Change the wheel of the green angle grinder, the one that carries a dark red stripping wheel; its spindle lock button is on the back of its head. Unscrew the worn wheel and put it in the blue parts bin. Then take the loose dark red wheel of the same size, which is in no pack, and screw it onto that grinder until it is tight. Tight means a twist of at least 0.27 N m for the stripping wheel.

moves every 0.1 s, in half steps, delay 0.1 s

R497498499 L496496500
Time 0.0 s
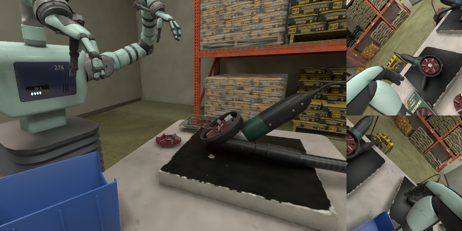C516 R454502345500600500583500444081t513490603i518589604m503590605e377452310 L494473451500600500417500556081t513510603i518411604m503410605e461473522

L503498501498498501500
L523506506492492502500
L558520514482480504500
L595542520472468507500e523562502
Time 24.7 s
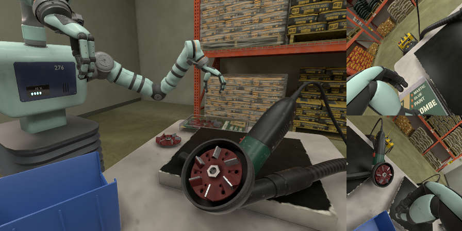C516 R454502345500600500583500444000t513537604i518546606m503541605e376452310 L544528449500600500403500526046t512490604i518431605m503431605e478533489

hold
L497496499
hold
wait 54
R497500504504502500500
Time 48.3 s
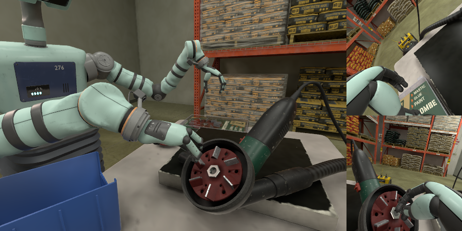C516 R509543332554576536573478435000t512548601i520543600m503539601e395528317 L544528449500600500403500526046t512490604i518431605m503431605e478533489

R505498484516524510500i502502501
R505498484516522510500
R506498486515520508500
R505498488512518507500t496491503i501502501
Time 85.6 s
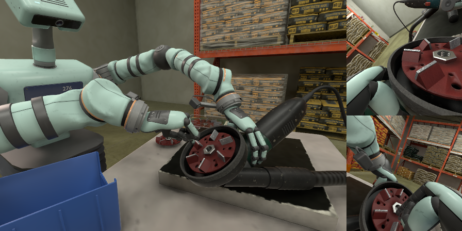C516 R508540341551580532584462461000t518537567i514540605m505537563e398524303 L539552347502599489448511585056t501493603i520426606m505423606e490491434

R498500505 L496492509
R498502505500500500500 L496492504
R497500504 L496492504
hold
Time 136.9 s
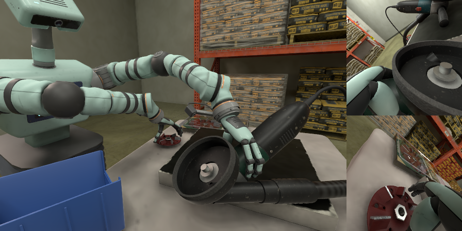C516 R492577432502600501585497552081t513477596i518602596m503601599e431517359 L535556340501599489455510589056t500494603i521427605m506424606e489497428

R496486500t501517507i499488505m501492502
R497488499t501518506i500487505m501492502
R498492501
Rt500517505i500490504m500494502
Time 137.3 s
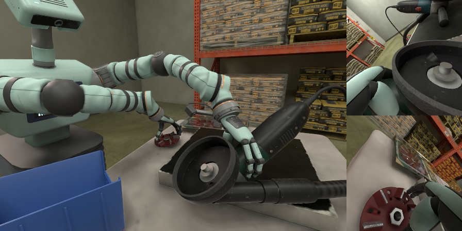C516 R492575432502600501585498552081t513489601i517592600m504594600e431516359 L535556340501599489455510589056t500494603i521427605m506424606e489497428

Rt500514504i500491503m500496502
R496498500t500515503i500490503m500496501
Rt500517502i500489503m500495501
Rt501521501i500485504m500492502
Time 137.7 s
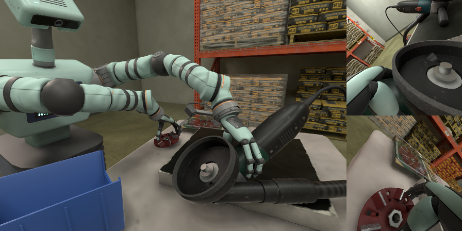C516 R492575432502600501585498552081t513493604i517591602m504592602e431515359 L535556340501599489455510588056t500494603i521427605m506424606e489497428

Rt500514502i500489504m500494503
Rt501508501i500493503m500496502e496530496
Rt501503500i500497501m500499501e495548494
R497504499498500501500t501498500i500501499m500503499
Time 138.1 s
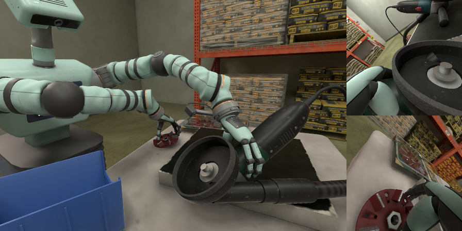C516 R492574432501600501585499552080t512496604i518588604m504589604e431517359 L535556340501599489455510588056t500494603i521427605m506424606e489497428

R497504499496500504500t499487496i500511494m500512494
R498500501495500507500t501476489i500519488m500516491e500510513
R496496500496500509500t501477487i500519488m500518489
R492494497496500506500t500484488
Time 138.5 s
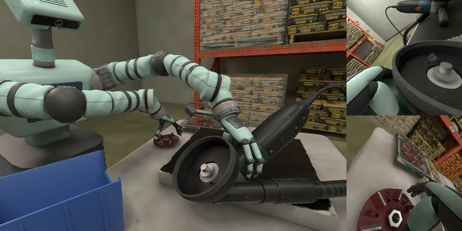C516 R492575432497600498585504552081t512484600i518598598m504599599e431520361 L535556340501599489455510588056t500494603i521427605m506424606e489497428

R491496496497500504500t499492492m500506495
R489498496e501492497
R489498496m500501499e500488496
R491496496e500492496
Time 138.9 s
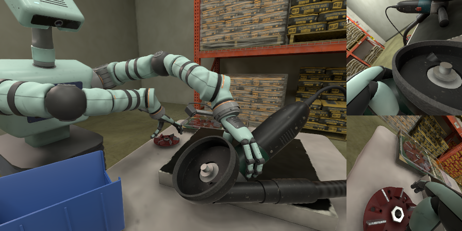C516 R490575431493600496585508552081t512469589i518610590m503610591e431519361 L535556340501599489455510589056t500494603i521427605m506424606e489497428

hold
hold
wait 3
R494502501498500501500
R489508501e501498502
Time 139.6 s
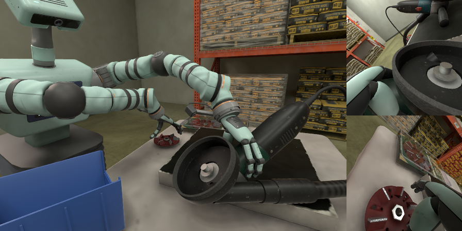C516 R490575431493600496585508552081t512469589i518610590m503611591e431517360 L535556340501599489455510588056t500494603i521427605m506424606e489497428

R489508501e502492499
R490506498e501494497
R494502496e501498497
R494498496
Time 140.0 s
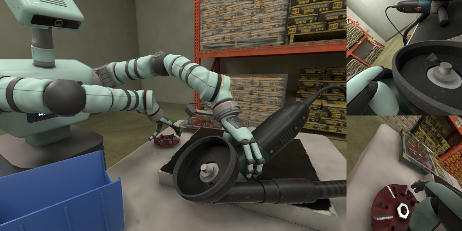C516 R488577431493600495585509552081t512469589i518610590m503611591e431516360 L535556340501599489455510589056t500494603i521427605m506424606e489497428

hold
hold
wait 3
Rt492507506
Rt493515511
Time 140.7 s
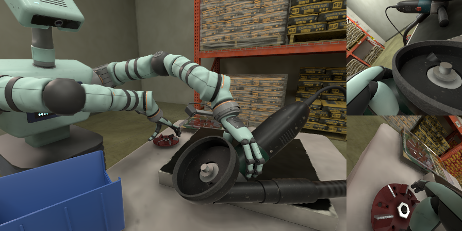C516 R488578430493600495585509552081t512469589i518610590m503611591e431515360 L535556340501599489455510589056t500494603i521427605m506424606e489497428

Rt493518511
Rt495516508
Rt496515505
Rt493513502
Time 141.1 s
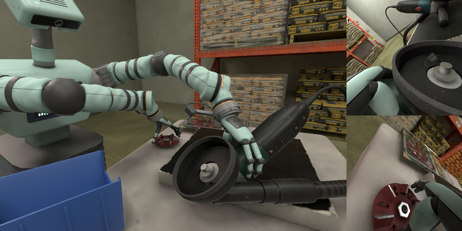C516 R488577431493600495585509552081t504484600i518611589m503611591e431515360 L535556340501599489455510589056t500494603i521427605m506424606e489497428

Rt493512500
Rt496509501
Rt501508503i499497502
Rt504507504m499497502
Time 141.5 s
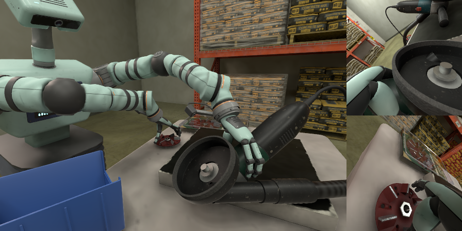C516 R488577431493600495585509552081t496489598i519613588m504613590e432515360 L535556340501599489455510589056t500494603i521427605m506424606e489497428

Rt505506504
hold
Rt493495497
Rt491499498
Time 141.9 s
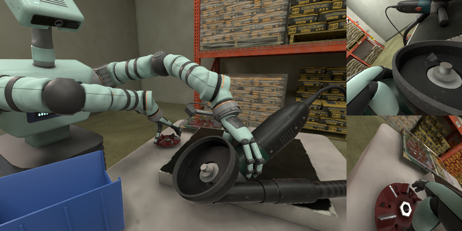C516 R488577430493600495585509552081t499489600i518613587m503613590e432515360 L535556340501599489455510589056t500494603i521427605m506424606e489497428

Rt493509501
Rt497513503
Rt497513502
Rt497508501m500498501
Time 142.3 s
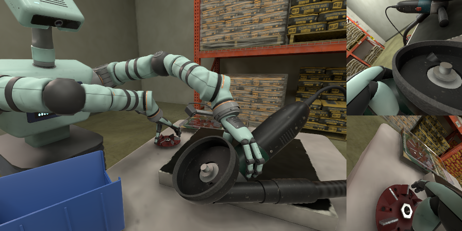C516 R488577431493600495585509552081t491488598i518611589m503611591e432515360 L535556340501599489455510589056t500494603i521427605m506424606e489497428

Rt499507501i499497502m500497502
Rt501506502
Rt502505503m499496502
hold
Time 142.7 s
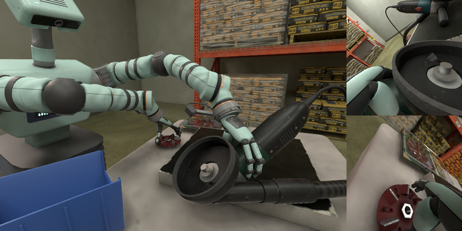C516 R488577431493600495585509552081t488490597i518612588m503613590e432515360 L535556340501599489455510589056t500494603i521427605m506424606e489497428

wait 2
Rt501504502m500498501
Rt500502501i500499501m500499501
Rt500500499i501500500m500501500
Rt500499499i501500500m500499500
Ri499500500m500499500
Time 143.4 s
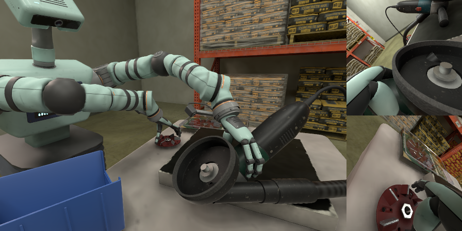C516 R488577431493600495585509552081t489489597i518612588m503613590e432515360 L535556340501599489455510589056t500494603i521427605m506424606e489497428

Rt500499499i499500500
Rt503496499i499499501
Rt504496499
hold
Rt501499500
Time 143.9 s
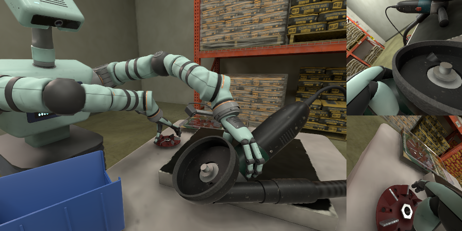C516 R488578430493600495585509552081t491485595i518612588m503612590e432515360 L535556340501599489455510589056t500494603i521427605m506424606e489497428

R498496501t510492499i500497503m501497503
R504496498503500496500t520488497i500498502m501498501
R508494498505500493500t518488496i500497502m501497502
R508494498506500490500
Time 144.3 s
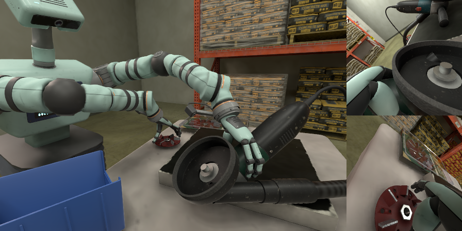C516 R488577430494600496585508552081t502478594i517609591m503610592e431516360 L535556340501599489455510589056t500494603i521427605m506424606e489497428

R505494497504500491500
R502496499502500495500
hold
hold
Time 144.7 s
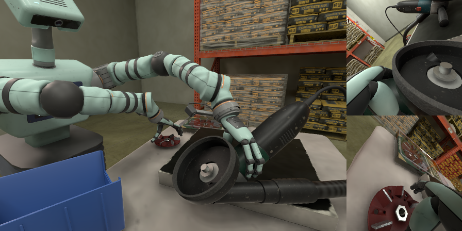C516 R491577430499600499585501553081t513471591i517608591m504608593e431517358 L535556340501599489455510589056t500494603i521427605m506424606e489497428

hold
R497496499t500505504i500496504m500495504
R496498497t500510507i500490508m500489508
Rt500511508i500488509m500488509
Rt500505504i500497502m500497502
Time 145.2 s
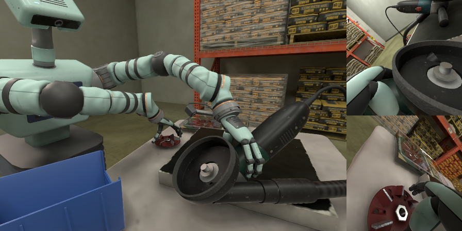C516 R491577430499600499585501552081t513475595i517603596m504602598e431517358 L535556340501599489455510589056t500494603i521427605m506424606e489497428

Rt500501500i500497500m500502497
Rm500503496
Rt500503501i500494503m500498501
Rt500506503i500494504m500496503
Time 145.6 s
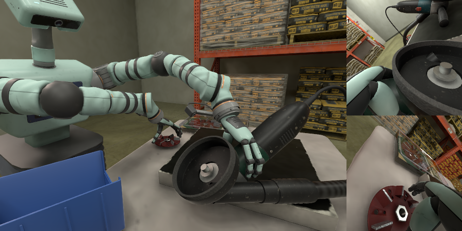C516 R491577430499600499585501552081t513476595i518602596m504603597e431517358 L535556340501599489455510589056t500494603i521427605m506424606e489497428

Rt500506503i500493504
Rt500507504i500492504m500496501
Rt500509505
Rt500510505i499492504m500496501
Rt501511505i499491504
hold
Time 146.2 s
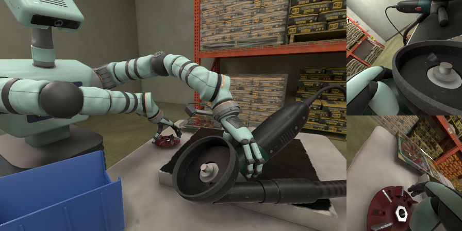C516 R491577430499600499585501552081t513476596i518601597m504600599e431517357 L535556340501599489455510589056t500494603i521427605m506424606e489497428

Rt500512505i500490504m500495501
Rt500513506i500489505m500495502
R498496501t500514506m500494502
R498494501t500515506i499488505
Rt500516507i499487505
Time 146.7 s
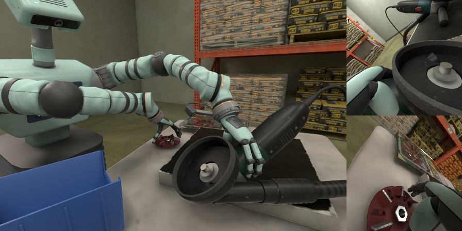C516 R491577430499600499585501552081t513477596i518601597m503600599e431517357 L535556340501599489455510589056t500494603i521427605m506424606e489497428

R496492500
R496490500t500518507i499487505m501493502
R496488500t500520507i499485506m501492503
R496488500t501521507m501492503 Lt510454487
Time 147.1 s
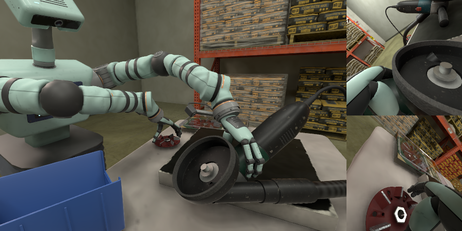C516 R491576430499600499585501552081t513478597i517599598m503599600e431516357 L535556340501599489455510589056t500494603i521427605m506424606e489497428

Rt501519505i500486505m500493502
R498496501t501515503i500489503m499495501
Rt501515502i500488502m499495501
Rt500520502i500483504m500491503
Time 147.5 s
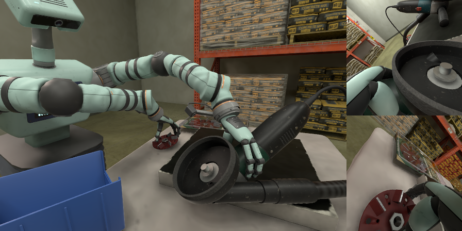C516 R491575430499600499585501552081t513494603i517588603m504590602e431515357 L535556340501599489455510588056t499494603i521427605m506424606e489497428

R497500499501500497500t500514502i500487504m500493503
Rt500511503i500489503m500493502
Rt500506502i500494502m500497501
Rt501503501i500497501
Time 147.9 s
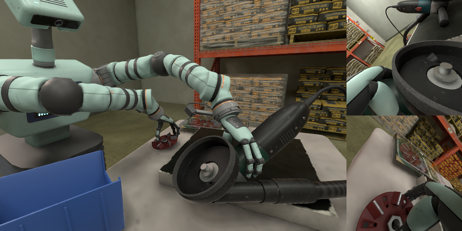C516 R491574430499600499585502552075t512496604i518583606m503584605e431515358 L535556340501599489454510588056t499494603i521427605m506424606e489497428

Rt501502501i500498501m500500501
R497504499498500501500t501496499i500503499m500505498
R497502499496500506500t499486494i500515493m500516493e501494511
R495502498496500506500t501477487i500525485m500524487e501496511
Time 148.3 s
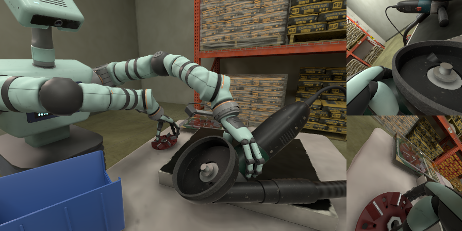C516 R491574430498600498585502552078t512494605i518584606m503585605e431515358 L535556340501599489455510588056t499494603i521427605m506424606e489497428

R494498496496500506500t502477485i500520488m500518489e500506504
R490496494t499486489i500514489m500512491e501508497
R489498492497500504500t500495494i500506495e498506492
R488500490m500503498
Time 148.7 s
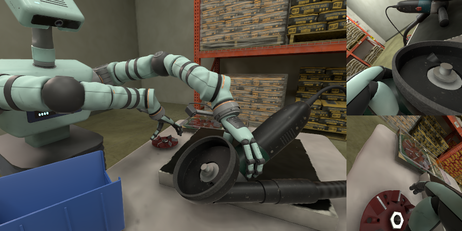C516 R490575429493600496585508552081t513470591i518607592m503608593e432514359 L535556340501599489455510588055t499494603i521427605m506424606e489497428

R487502491
R488500495
hold
Lt512454487
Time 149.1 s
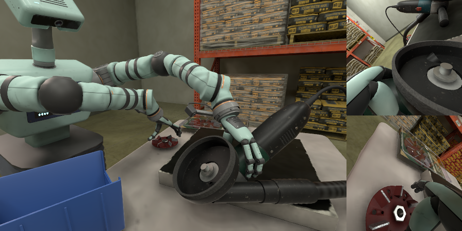C516 R488576427492600495585510552081t513469589i518610590m503611591e431514357 L535556340501599489455510588056t499494603i521427605m506424606e489497428

hold
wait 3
R492500497
R488504495
R488504495
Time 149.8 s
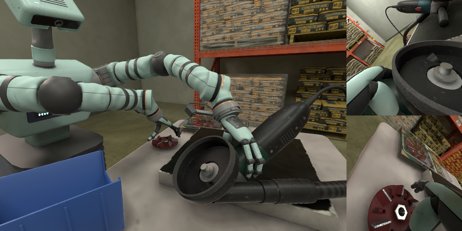C516 R487576427492600495585510552081t513469589i518610590m503611591e431514357 L535556340501599489455510589056t499494603i521427605m506424606e489497428

R492502497
R495500498
R495498498
hold
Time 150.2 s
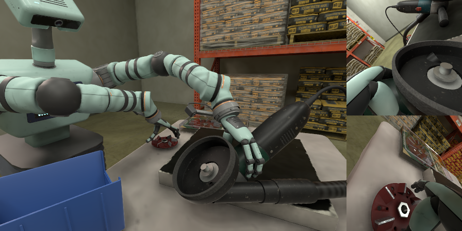C516 R486577426492600495585510552081t513469589i518611590m503611591e431515355 L535556340501599489455510589056t499494603i521427605m506424606e489497428

Ri500499500
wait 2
Rt500505505i500494505m500494505
Rt500510509i500489509m500489509
Rt500511509i500495504m500488509
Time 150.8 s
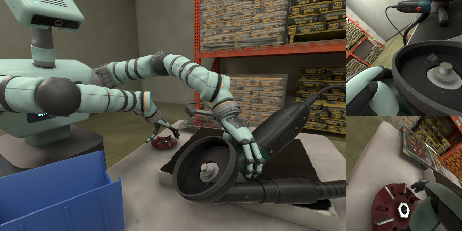C516 R486578426492600495585510552081t513470590i518609590m503610592e431515355 L535556340501599489455510589056t499494603i521427605m506424606e489497428

Rt500509506i500504497m500489508
Rt500501501m500497502
Rt500499498i500494504m500498500 Lt513454487
hold
